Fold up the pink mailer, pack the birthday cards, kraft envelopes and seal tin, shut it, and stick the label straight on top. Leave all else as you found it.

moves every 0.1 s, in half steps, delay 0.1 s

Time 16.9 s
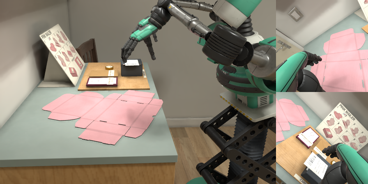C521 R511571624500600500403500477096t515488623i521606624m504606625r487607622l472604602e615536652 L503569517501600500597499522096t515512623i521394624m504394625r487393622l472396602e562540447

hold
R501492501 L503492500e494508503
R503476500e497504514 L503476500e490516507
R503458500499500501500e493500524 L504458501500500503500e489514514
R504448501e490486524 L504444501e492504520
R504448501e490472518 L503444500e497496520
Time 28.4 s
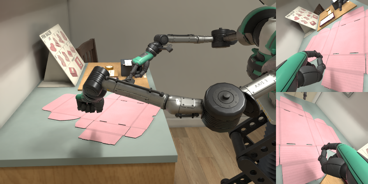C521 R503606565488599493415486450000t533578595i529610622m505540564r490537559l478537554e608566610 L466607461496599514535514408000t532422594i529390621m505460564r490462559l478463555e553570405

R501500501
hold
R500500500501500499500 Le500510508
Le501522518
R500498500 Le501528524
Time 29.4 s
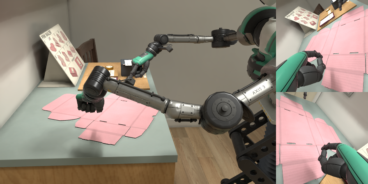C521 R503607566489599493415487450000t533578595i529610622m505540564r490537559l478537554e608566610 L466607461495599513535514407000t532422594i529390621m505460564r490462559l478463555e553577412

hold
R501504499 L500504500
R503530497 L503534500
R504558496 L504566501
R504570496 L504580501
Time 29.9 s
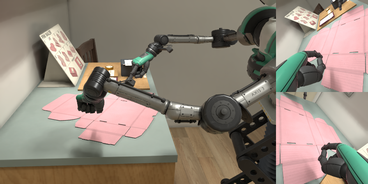C521 R503608565488599493415487450000t533578595i529610622m505540564r490537559l478537554e608566609 L467609461495599513535514407000t532422594i529390621m505460564r490462559l478463555e554579414

R504562496 L503570503
R503548497 L503554503
R501534499 L501536501
R500516500 L500516500
hold
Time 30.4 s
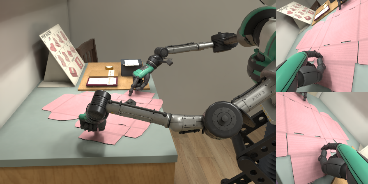C521 R504623565489599493415487450000t533578595i529610622m505540564r490537559l478537554e609571608 L467625461495599513535514407000t532422594i529390621m505460564r490462559l478463555e556584415

hold
hold
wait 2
R500506500 L500506500
R500510500i499499500 L500510500
R501510499 Li500501501
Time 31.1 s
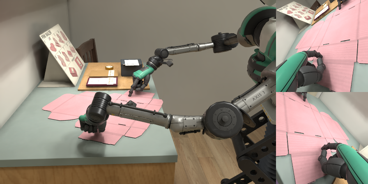C521 R504623565488599493415486450000t533578595i529611621m505540564r490537559l478537554e609571608 L467626461495599513535514408000t532422594i529389621m505460564r490462559l478463555e556584416

hold
Ri500497501
R499508501 Li500503501
R500508500503498497500 L503506497
R504506487503494497500i500496501 L523506483497502500500
R511506472503488497500 L544508465497504500500
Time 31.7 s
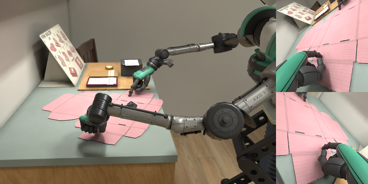C521 R504624564487599492415485449000t533578595i528612620m505540564r490537559l478537554e609571608 L468626461495599514535515408000t532422594i528388621m505460564r490462559l478463555e557585415

R516506462501486496500i502496502 L558506453499506499500i501505502
R517506458501484496500i503496502 L561506451
R516506459503484497500i503495502 L559506452497506497500i501507503
R517508460503484497500i503495502 L559506452i501507503
R517508460501484496500 L559506452499506499500i501508503
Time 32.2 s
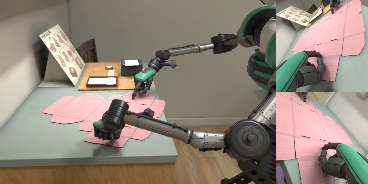C521 R507623556488599491422485440000t533578595i528611621m505540564r490537559l478537554e609572607 L482626450495599514531515406000t532422594i529387620m505460564r490462559l478463555e568591403

R517508460501484496500e490500496 L561508453499506499500i501507503
R517508460503484497500i502495502 L561508453497506497500i500507503
R516508462503484497500i502495502 L561508453497506497500
R517508460501484496500 L559508452497506497500i500509502
R517508460501484496500 L559508452496506499500
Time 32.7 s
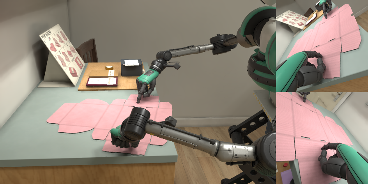C521 R511623547489599490430485431000t533578595i529610621m505540564r490537559l478537554e607573607 L497626438495599515528516405000t532422594i528388621m505460564r490462559l478463555e581593391

R517508460503484497500 L559508452496506499500i501508502
R516508462503484497500 L559508452497506497500i501508503
R516508462503484497500i500495501 L561508451497506497500i501509503
R516508465503486497500 L557508455
R511506477503490497500i500494502 L538508470496504499500
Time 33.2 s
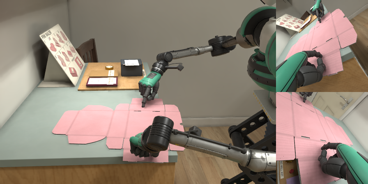C521 R515624537490599488439484422000t533578595i530610621m505540564r490537559l478537554e605574605 L512626426496599515524516404000t532422594i529388620m505460564r490462559l478463555e596591381

R506506492 Li500511504
Ri499494502 Li500511504
Li500512504
R500504500 L500506497
R499490504i499494502 L492492500496502499500i500512504
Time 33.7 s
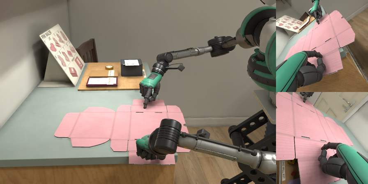C521 R516623535491599487441484421000t533578595i529610621m505540564r490537559l478537554e604575604 L515626424496599515524516404000t532422594i529388621m505460564r490462559l478463555e600590379

R494478508504504499500 L477478506496506499500i500512504
R489482520504510499500i499495502 L452484517496510499500
R484498527501512499500i500503500 L432498525497512500500i499500500
R487516521500510500500i500505499 L448516521i500493498
R494524508500504500500 L479522510500504500500i500491497
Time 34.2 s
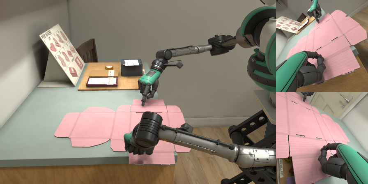C521 R514621539491599490437487424000t533578595i529605623m505540564r490537559l478537554e605574605 L506624427498599514518514403000t532422594i529400624m505460564r490462559l478463555e589589382

R501518499 L499520501i499496499
Ri500501499 Li499496498
Li500496499
hold
L503510500
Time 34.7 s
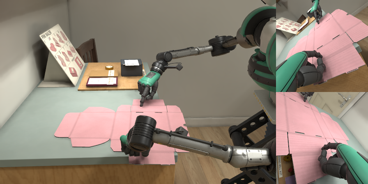C521 R513623540490599489436485425000t533578595i528610621m505540564r490537559l478537554e605575605 L503626428498599515516516403000t532422594i529388621m505460564r490462559l478463555e586590385

R506508492503494497500 L524508493497496500500
R510508484503490497500 L547508484497490500500
R514506477503488497500i501499501 L559506480496488499500i502501500
R516506479503488497500i502498501 L559504480496490499500
R510506484 L541504487497494500500i502504501
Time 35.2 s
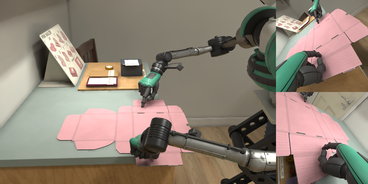C521 R515623537491599488440485421000t533578595i527612621m505540564r490537559l478537554e605575604 L512626425497599515522515404000t532422594i528385619m505460564r490462559l478463555e595590380

R506506492501494499500i503497501 Li502506502
hold
hold
R507480487501502499500i502497502 L501474496500502500500i501506502
R514458472501506501500 L500450492503502500500
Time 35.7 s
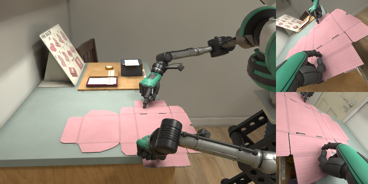C521 R515623536491599488442485420000t533578595i529611621m505540564r490537559l478537554e604575604 L515626424496599515524515404000t532422594i529386619m505460564r490462559l478463555e601589378

R525462441500512506500 L493446484510502501500i500504502
R540486415496518510500i499500499 L489464480517504503500i499500501
R548502398493520513500i499501499 L484476476521506504500i499499500
R550504394493522513500 L483480475521506504500
R548506395493522513500 L484478473521506504500
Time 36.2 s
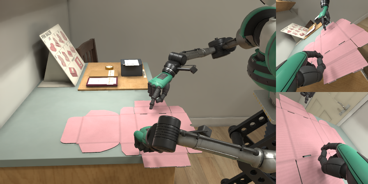C521 R524618517482597486433478429000t533578595i529609622m505540564r490537559l478537554e606577604 L513616420494596527520528406000t532422594i529391622m505460564r490462559l478463555e598588378

R548504395493522513500 L486478475521506504500
R547504397493522513500 L486480475521506504500
R547504397494524514500e504582422 L484480476521506504500
R547504397494524514500e507580411 L484480476521506504500
R545502404494522514500e513574408 L486480477521504504500
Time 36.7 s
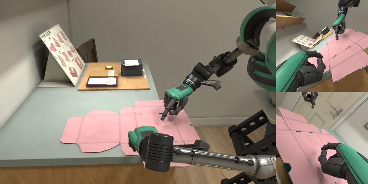C521 R536619491469594485423466446000t533578595i529609622m505540564r490537559l478537554e606595589 L508610414493589546514546412000t532422594i529391621m505460564r490462559l478463555e593589380

R528500438496514510500 L492488486514502503500
R510500476
hold
L500500503
hold
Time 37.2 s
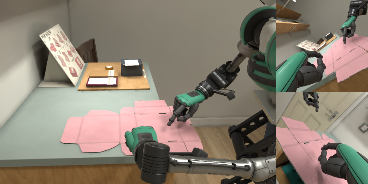C521 R540619480463592485421460453000t533578595i529609622m505540564r490537559l478537554e608606576 L507608412492584553512553416000t532422594i529391621m505460564r490462559l478463555e590589381

hold
hold
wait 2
Rt501501500i500503499
R500500500t510504499i499512494m500497514r500499505l500500501
Rt518512494i498519489m499521551r499504536l500499517
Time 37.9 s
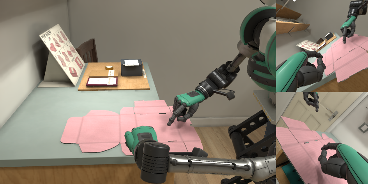C521 R540619480463592485421461453000t533578595i529610621m505540564r490537559l478537554e608605576 L507608412492585553512553416000t532422594i529391621m505460564r490462559l478463555e590589381

Rt519518487i498526481m499576557r495546561l493519544
Rt513521480i498519485m499611520r493595540l482565541
Rm500584488r494596502l481583511
Rt499508490i500506494m500535481r497554481l490558489
Rt498502499m500510491r500517488l498524484
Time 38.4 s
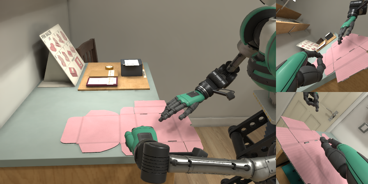C521 R540619480463592485421461453023t558602576i526640601m504641614r483623615l461597603e608605576 L507608412492585553512553416000t532422594i529391621m505460564r490462559l478463555e590589381

Ri500502497m500507493r499509491l501508492
R500522500t500500501
R501564499
R503588500i500499500
R503580500499500501500t497501500i500499500
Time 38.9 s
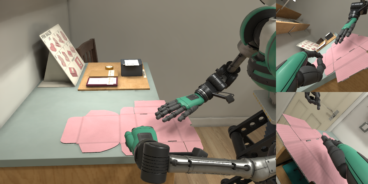C521 R540624480463592485421461453028t556604575i526641600m504653602r482644598l460623586e610606576 L507608412492585553512553416000t532422594i529391621m505460564r490462559l478463555e590589381

R499556501499500510500t498501500i500503496 L499500501503500500500
R494532500499500521500t501500500i501505494e527508499 L496502504510498501500
R492520500500500528500i501502496e528508497 L494504508514496503500
R487514499500500531500e530510493 L494506508514496503500
R487512499499500533500i502501497 L493504507514496503500
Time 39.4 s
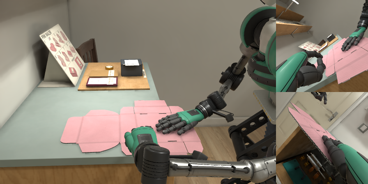C521 R539636480451586484427450454028t555605574i526643598m504653602r482644598l460623586e618609576 L506608413491581557513558420000t532422594i529391621m505460564r490462559l478463555e590590383

R487510499499500533500 L494504508516496501500
R487510499499500533500i502502496 L494504508516496501500
R487508499500500534500i501502496 L494506508516496504500
R487508499500500534500t502499501i501502495 L494504508516496504500
R487508499500500534500i500501497 L494504508514496503500
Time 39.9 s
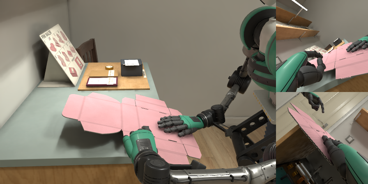C521 R535638479431570482442432456028t555605574i527642598m504653602r482644598l460623586e627612572 L505609415487574566514567427000t532422594i529391621m505460564r490462559l478463555e590594386

R486508500497500534500t502498501i499500499 L494504508514496503500
R483508500497500534500t501499501i499500501 L496504510514496503500
R483506500499500535500 L494506511514496503500
R483506500499500535500 L493506510514496503500
R486506500499500527500t501499501 L496504507513498501500
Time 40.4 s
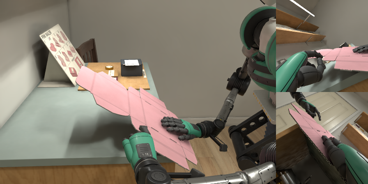C521 R531639479412544481467416457029t556604574i527644596m504653602r482644598l460623586e623613569 L503610418482563575514577438000t532422594i529391621m505460564r490462559l478463555e590597390

R492502500 L497500503507498501500
hold
hold
hold
hold
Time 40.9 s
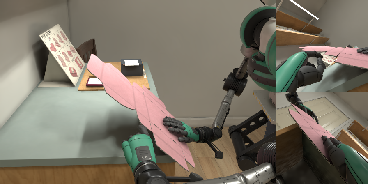C521 R529640479408533481477412458030t556604575i527644597m504653602r482644598l460623586e619613567 L502610419480559579514581443000t532422594i529391621m505460564r490462559l478463555e590599392

hold
Rt500499500
hold
hold
Rt504499500 L487512530507508501500
